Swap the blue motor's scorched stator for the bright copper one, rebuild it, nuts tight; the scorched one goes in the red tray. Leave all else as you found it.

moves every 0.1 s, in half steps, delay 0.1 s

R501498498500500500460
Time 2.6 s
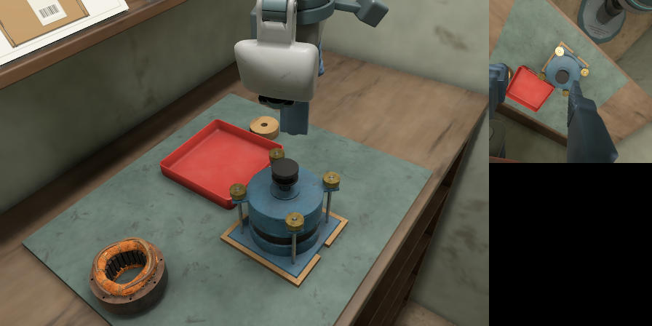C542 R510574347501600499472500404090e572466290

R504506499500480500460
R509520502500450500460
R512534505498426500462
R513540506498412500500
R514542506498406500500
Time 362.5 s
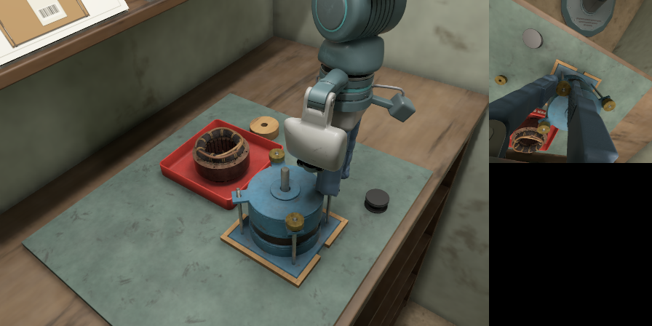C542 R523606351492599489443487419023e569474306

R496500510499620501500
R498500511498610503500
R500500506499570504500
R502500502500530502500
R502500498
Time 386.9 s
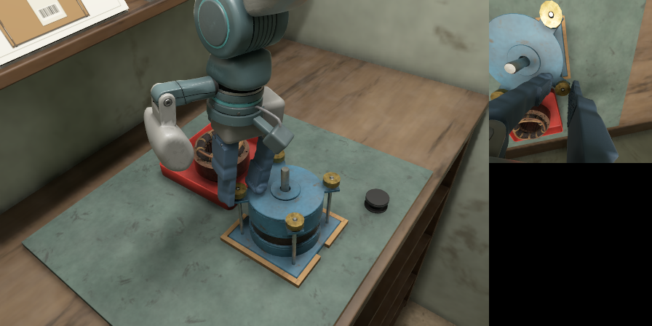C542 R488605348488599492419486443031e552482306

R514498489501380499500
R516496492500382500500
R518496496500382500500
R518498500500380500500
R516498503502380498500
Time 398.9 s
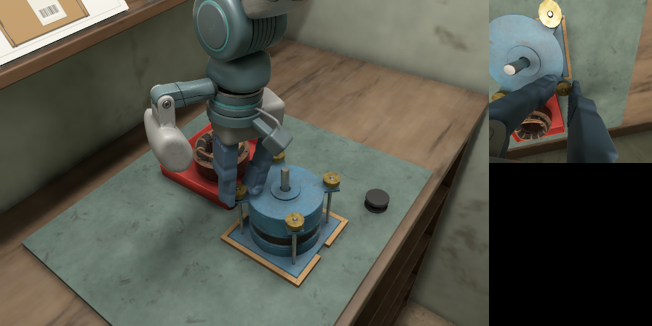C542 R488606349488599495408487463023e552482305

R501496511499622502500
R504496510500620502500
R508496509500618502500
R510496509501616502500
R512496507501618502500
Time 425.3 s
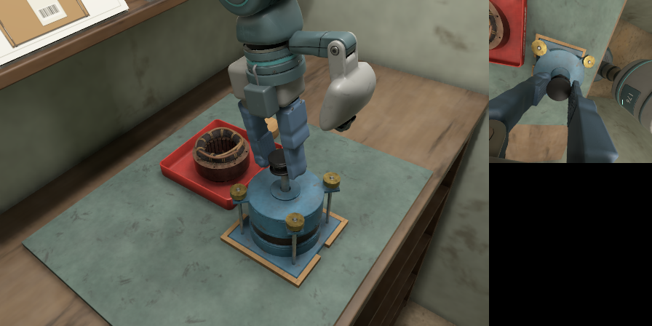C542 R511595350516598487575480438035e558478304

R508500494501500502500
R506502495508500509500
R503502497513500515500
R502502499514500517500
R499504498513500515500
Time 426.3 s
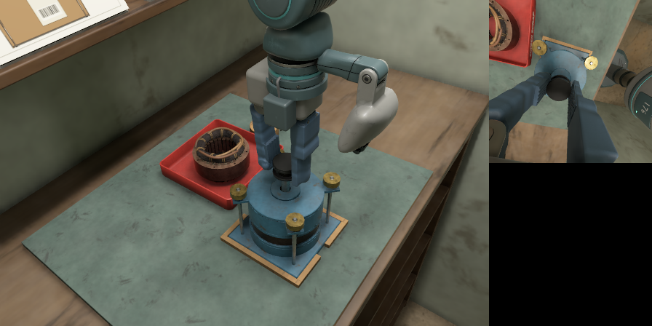C542 R512597349503600497577495436035e563473300

hold
hold
R500504497
R499510498
R499512498
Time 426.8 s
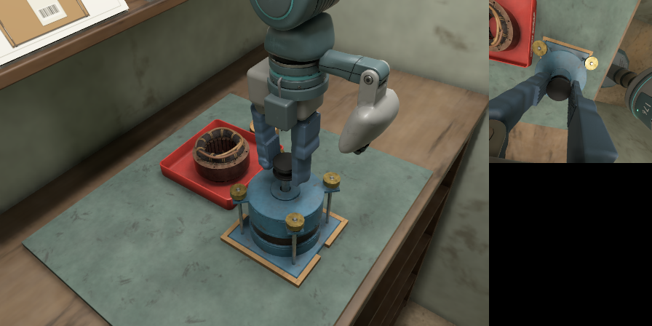C542 R512597349503600497577496436035e563473300

R502510499
R503512497
R502518499
R500524497
R502530496
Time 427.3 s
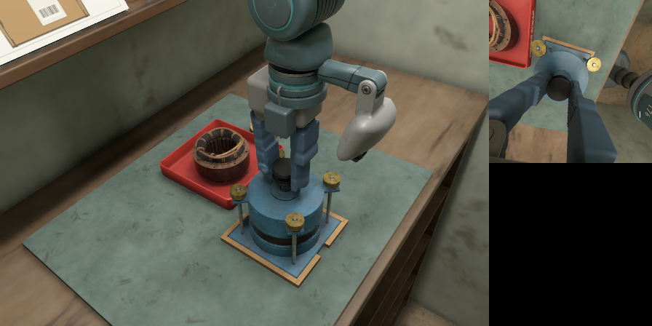C542 R511600349502600498577497436035e562474301

R502532496
hold
hold
R503518497
R503508497
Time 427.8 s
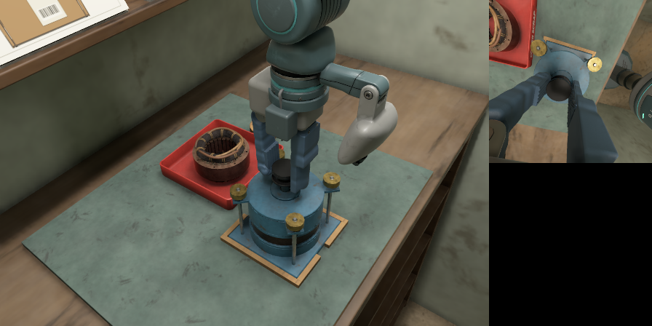C542 R511600349501600499577499436035e562474301

R503500497
R503496497
R503494497
hold
hold
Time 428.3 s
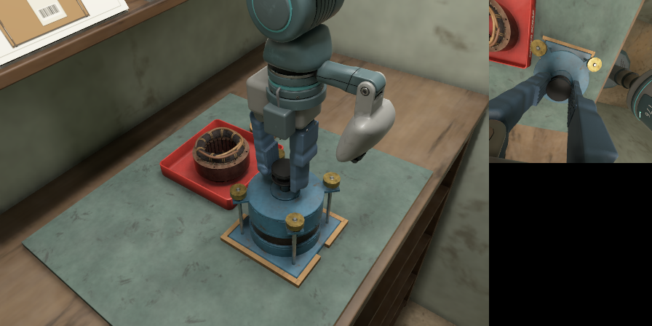C542 R511600349503600498577496437035e562474301

R503496497500500500511
R503498497
hold
hold
hold
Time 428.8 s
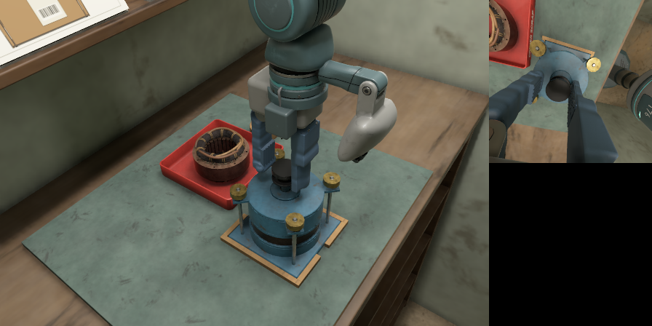C542 R512600349503600498577496437046e562474301

hold
hold
R500498497
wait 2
R502478496500500500524
R506456492
R522430479
R542416466504500502500
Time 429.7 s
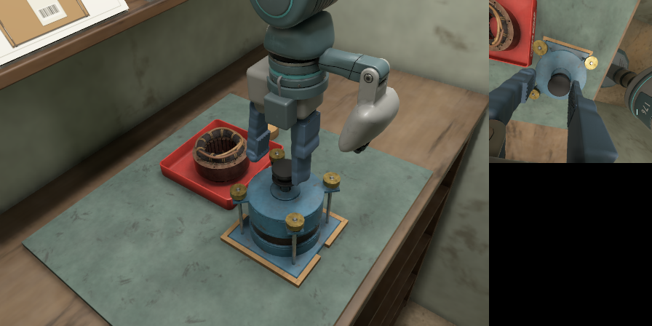C542 R512595349503600497577496437069e564473300

R555408454
R559408451503500503500
R549422459501500502500
R538442471501500502500
R522468482
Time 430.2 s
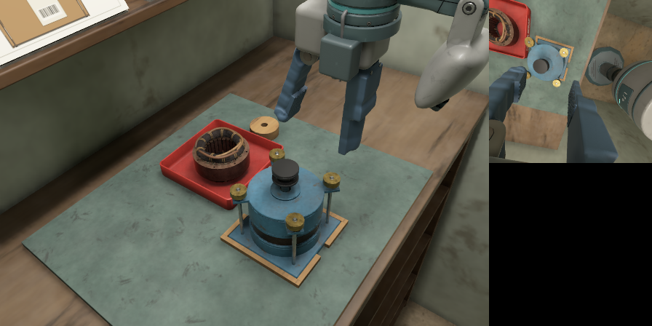C542 R525574339500600500577500436070e581462283

hold
hold
hold
hold
hold
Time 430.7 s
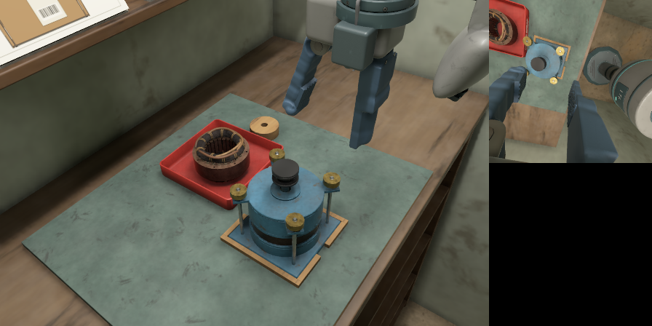C542 R526572337500600500577500437070e585460280

hold
hold
hold
hold
hold
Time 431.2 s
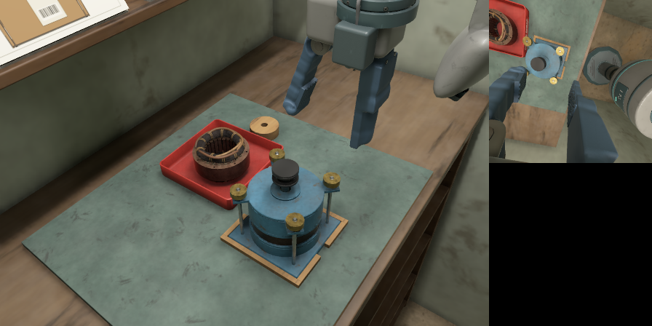C542 R526572337500600500577500436070e585460280

hold
hold
hold
hold
hold
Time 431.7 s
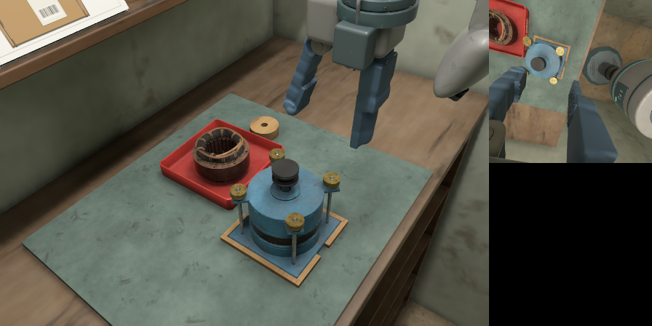C542 R526572337500600500577500436070e585460280

done
